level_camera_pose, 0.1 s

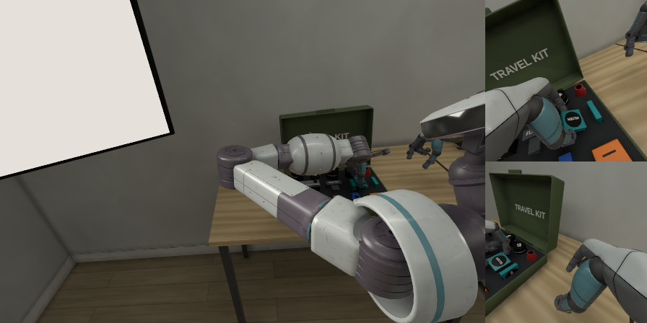R 670 675 987, -42 90 -11, -27 -1 96, 40, tips 22 16 153, 21 99 155, 9 54 93. L 402 712 945, 17 98 0, -2 0 -100, 27, tips 22 -25 153, 22 -92 155, 9 -54 88. Base. Camera 1601, -7 51 86, 99 14 0
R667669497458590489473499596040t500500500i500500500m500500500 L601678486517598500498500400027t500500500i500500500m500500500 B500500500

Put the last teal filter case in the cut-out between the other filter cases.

R667669497457590489473499596040i500501500m500500499 L601675486513599500498500400012t502482497i503519497m500500497
